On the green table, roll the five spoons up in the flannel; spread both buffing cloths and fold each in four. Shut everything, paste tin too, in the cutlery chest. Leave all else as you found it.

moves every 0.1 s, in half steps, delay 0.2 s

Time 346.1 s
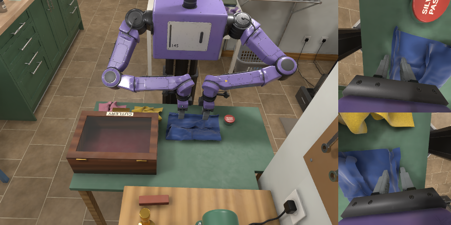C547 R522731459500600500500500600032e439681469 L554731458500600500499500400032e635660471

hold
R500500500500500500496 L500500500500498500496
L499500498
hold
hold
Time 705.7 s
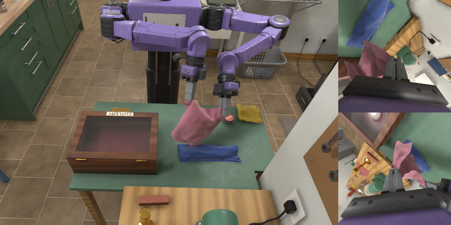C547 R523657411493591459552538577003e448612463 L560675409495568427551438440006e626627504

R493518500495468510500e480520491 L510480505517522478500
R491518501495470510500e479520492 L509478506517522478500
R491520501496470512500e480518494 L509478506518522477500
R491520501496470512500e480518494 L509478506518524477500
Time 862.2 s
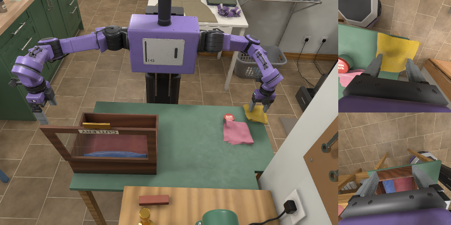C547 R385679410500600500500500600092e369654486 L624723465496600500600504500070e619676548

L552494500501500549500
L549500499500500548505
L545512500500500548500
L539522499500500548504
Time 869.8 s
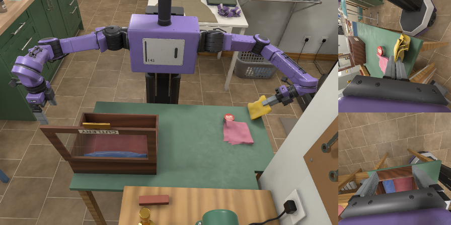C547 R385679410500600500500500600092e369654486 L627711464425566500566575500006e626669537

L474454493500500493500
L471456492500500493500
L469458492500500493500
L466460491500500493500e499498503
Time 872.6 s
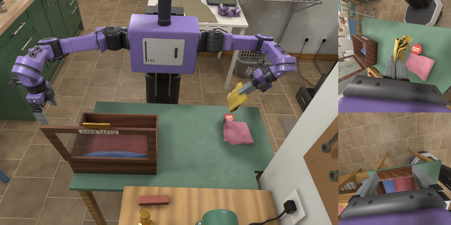C547 R385679410500600500500500600092e369654486 L583681450433575500575567500006e630663529

L406482472
L406482472
L406484472
L406484472
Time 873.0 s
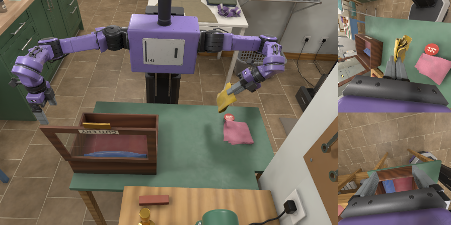C547 R385679410500600500500500600092e369654486 L568678445434575500575566500006e631659520

L405484473
L405486473
L405486473
L404488471
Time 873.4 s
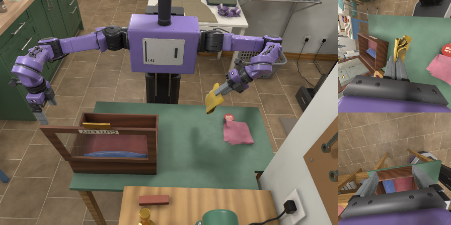C547 R385679410500600500500500600092e369654486 L553676441434575501575566500006e631653509

L404490471
L403492474
L403494474
L403496474
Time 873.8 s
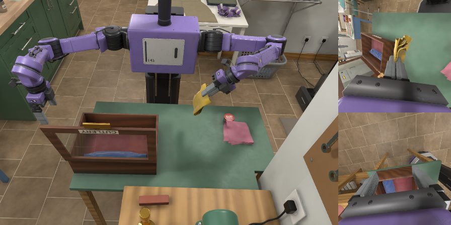C547 R385679410500600500500500600092e369654486 L538674436434575500575566500006e629646496

L405496473
L404498476e457468421
L404498476
L403500474
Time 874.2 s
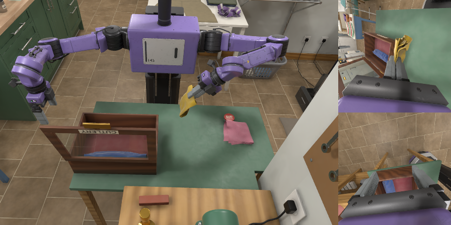C547 R385679410500600500500500600092e369654486 L523673432434575501575566500006e623639483

L403500474
L403500474
L403500474e432474430
L401500475e429478434
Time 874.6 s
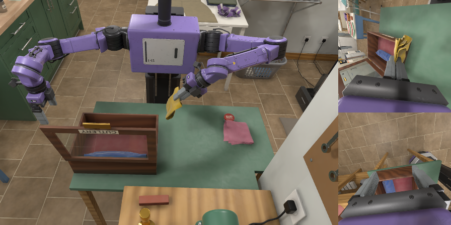C547 R385679410500600500500500600092e369654486 L507673428433575501575567500006e614634471

L401500475e424480437
L401502475e420482442
L402502477e418484446
L401502478e417486451
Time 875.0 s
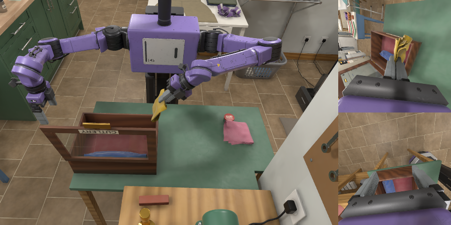C547 R385679410500600500500500600092e369654486 L492674424433575501575567499006e602631461

L402502480e414486455
L403502481e413488460
L404502483e411492464
L402504484e411496469
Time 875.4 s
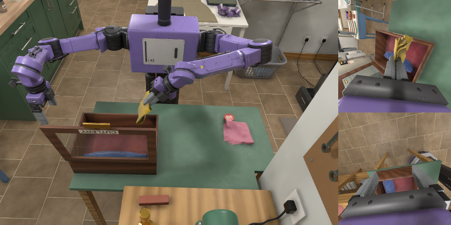C547 R385679410500600500500500600092e369654486 L476674421433575501575567500006e588628453

L403506486e409498473
L400510488e407502476
L400514488e404504480
L398520489e404512483
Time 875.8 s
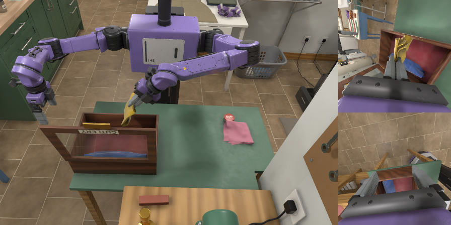C547 R385679410500600500500500600092e369654486 L461675419434575501575566500006e574628448

L399526491e403518486
L403532493e405524489
L409538494e409526494
L416544494e415532497
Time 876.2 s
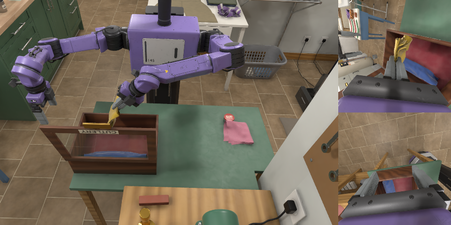C547 R385679410500600500500500600092e369654486 L445678417434575501575567500006e558630446

L424554496
L434566497
L442578499
L456582497
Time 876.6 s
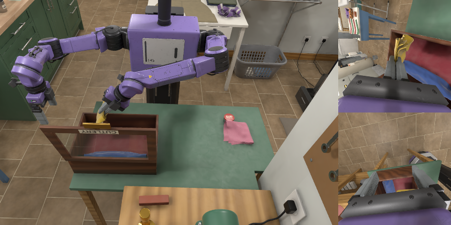C547 R385679410500600500500500600092e369654486 L432685417433575501575567500006e545636445

L467578497
L482566497
L490552499e488530500
L497532499e494520499
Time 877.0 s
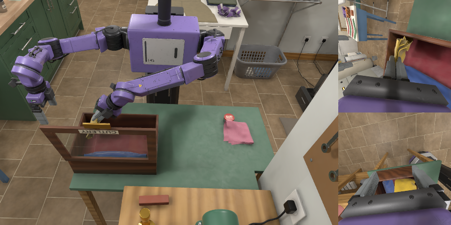C547 R385679410500600500500500600092e369654486 L424698417433575500575567500006e538642446

Le499514498
hold
hold
L500500500
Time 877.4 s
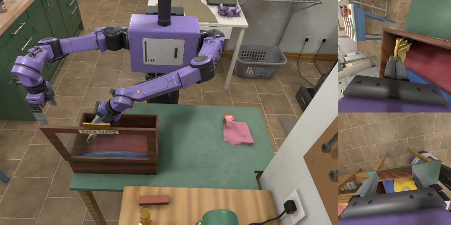C547 R385679410500600500500500600092e369654486 L424703417433574500574567499006e538645445

hold
L499502498
L497504495500498500500
L495508492
L495510492
L496512490
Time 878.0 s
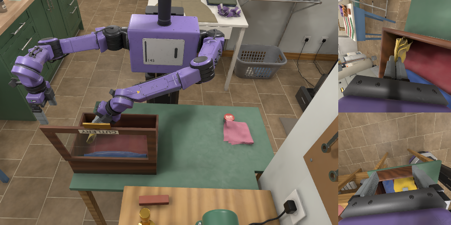C547 R385679410500600500500500600092e369654486 L423703416433574500574567500006e537646446

L496510490
L497512492
L497512495
L498514497
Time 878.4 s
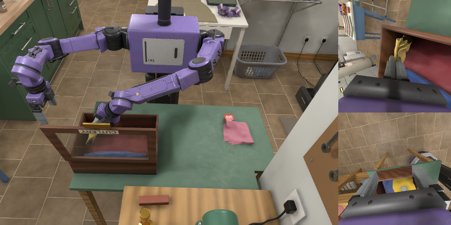C547 R385679410500600500500500600092e369654486 L423705415433574499574567500006e535648446

L498514497
L501514497
L502516499502498499500
L504516500
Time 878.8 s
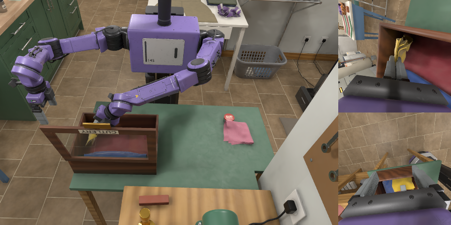C547 R385679410500600500500500600092e369654486 L422707414433574499574567500006e535649446

L504516500501500497500
L504516500
L504514500
L506514501501500497500
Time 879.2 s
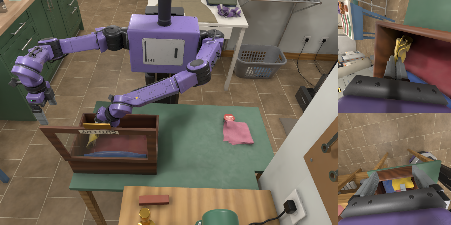C547 R385679410500600500500500600092e369654486 L422710414434575500575566501006e534650446

L507514500
L508514502501500497500
L510514501500500496500
L510512501
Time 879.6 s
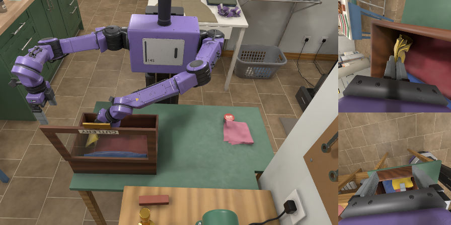C547 R385679410500600500500500600092e369654486 L423712414435576500576565501006e534651446

L512512500
L512512500501500497500
L512512500501500497500
L512512500500500496500
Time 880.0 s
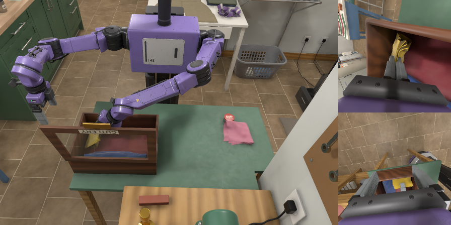C547 R385679410500600500500500600092e369654486 L425714414436577500577564501006e535651446

L512512500
L512512500500500496500
L512512500
L510512501500500496500
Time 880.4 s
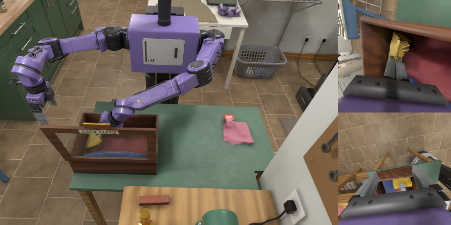C547 R385679410500600500500500600092e369654486 L427716414438578500578562501006e536651446

L510512501
L510514501500500496500
L513514501
L513514501500500496500e508508497
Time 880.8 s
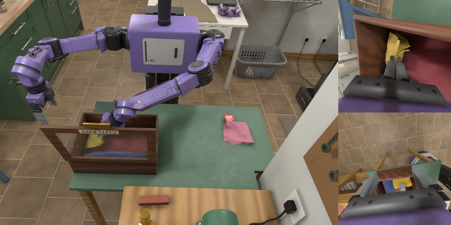C547 R385679410500600500500500600092e369654486 L428718414439579500579561501006e536651445

L512512500e508508497
L510512501501500497500
L510512501500500496500
L510514501501500494500
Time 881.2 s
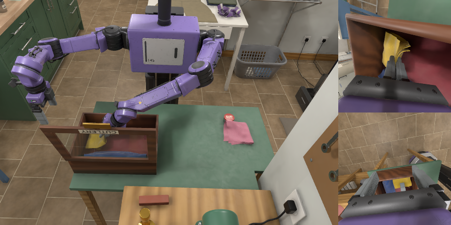C547 R385679410500600500500500600092e369654486 L430721414441580499580559501006e537652445

L512512500
L512512500501500494500
L513512501
L513512501500500496500
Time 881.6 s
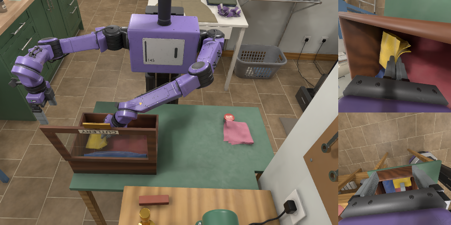C547 R385679410500600500500500600092e369654486 L432723414443582500582557501006e537652445

L512512500500500496500
L509510499500500496500
L507508500
hold
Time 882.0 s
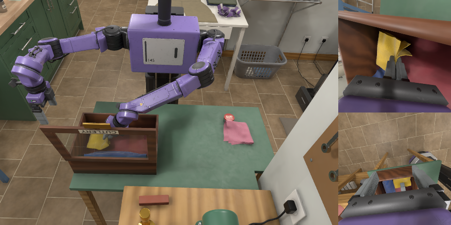C547 R385679410500600500500500600092e369654486 L433724414445583500583555501006e537652445

hold
hold
L502498499500500500504
L503498498500500500514
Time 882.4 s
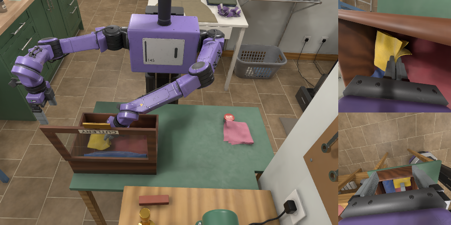C547 R385679410500600500500500600092e369654486 L434725414445584500584555501006e537652445

L508498497
L511496498500500500506
L514496500
L514496500
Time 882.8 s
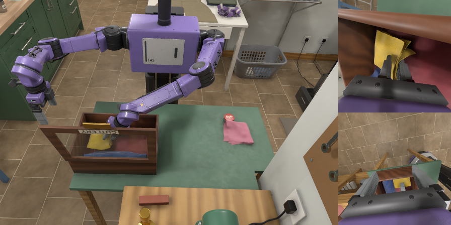C547 R385679410500600500500500600092e369654486 L435725414445584500584555501026e538651445

L515496502
L516498499
L516498499
L517498501500500500504
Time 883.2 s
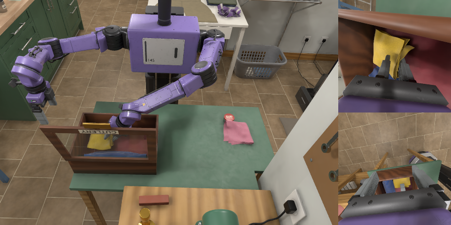C547 R385679410500600500500500600092e369654486 L437724414445584500584555501026e540650444

L517498501
L517498501
L516496499
L514496500501500497500
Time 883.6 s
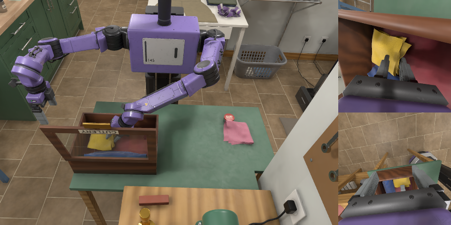C547 R385679410500600500500500600092e369654486 L440724414445584499584555501030e543649444

L514494500
L514494500
L514494500
L514492500
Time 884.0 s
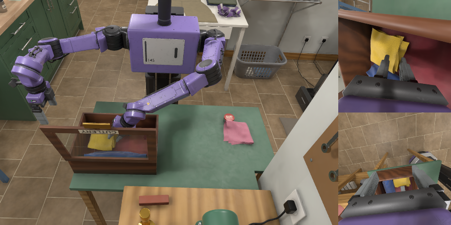C547 R385679410500600500500500600092e369654486 L442723414446584500584554501030e545647443

L513492501499502498500
L512492500
L510494501
L509492499502500499505
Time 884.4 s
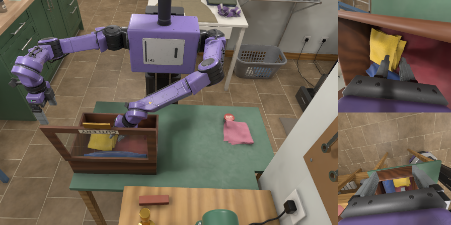C547 R385679410500600500500500600092e369654486 L444722414447585500585553500030e546646443

L510486501501500497500e509496499
L513476501500500496500
L515466502498500494503
L517458501500500493505
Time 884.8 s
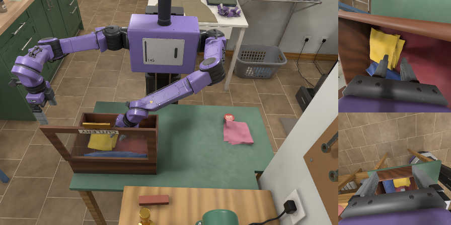C547 R385679410500600500500500600092e369654486 L446720414448585500585552500035e548645443

L515454502502500492500
L514454503501500490500
L511460502501500490500
L508468502499500491500
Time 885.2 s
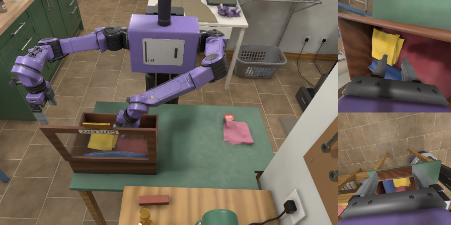C547 R385679410500600500500500600092e369654486 L448714414451587500587549500040e549639444

L506480501
hold
hold
hold
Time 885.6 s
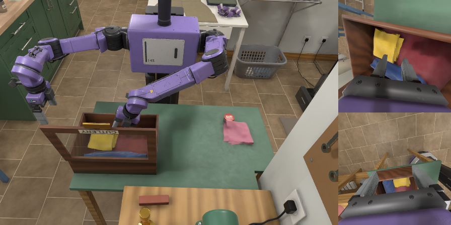C547 R385679410500600500500500600092e369654486 L449710414455589499589545500040e549636445

hold
L506482501501500497500
L512462504501500494500
L525438506501500490500e517464508
L539424509501500487500
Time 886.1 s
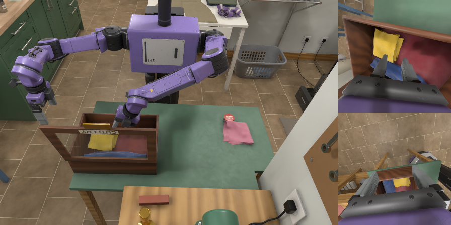C547 R385679409500600500500500600092e369654486 L450707414456590500590544500040e549634445

L558424508501500487500
L575430509501500487500
L596442510500500486500
L612452512500500486500e582456521
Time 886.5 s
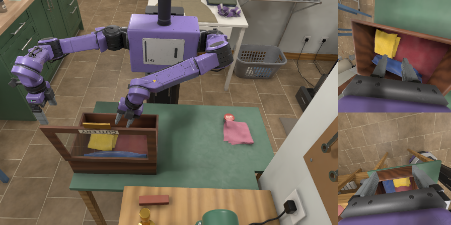C547 R385679410500600500500500600092e369654486 L457696416461592500592539501040e554627447

L623464511500500486500e592462525
L626474512500500486500e594472525
L626486512501502487500e592478529
L623494514501502487500e590486530
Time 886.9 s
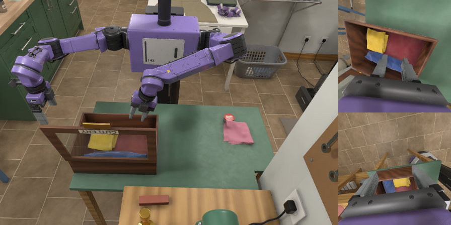C547 R385679410500600500500500600092e369654486 L475689417468595499595532501040e568620451

L623502514501500487500e590490533
L623506514501500487500e586494535
L623508514502500489500e587498540
L624510516502500489500e586502542
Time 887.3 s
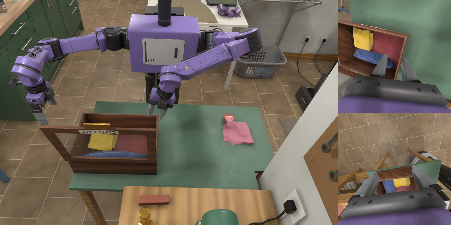C547 R385679410500600500500500600092e369654486 L495689419474597499597526500040e582618456

L624510516502500489500e586508545
L624512516501500487500e583510549
L624514516500500488500e581514553
L624514516500500488500e578518555
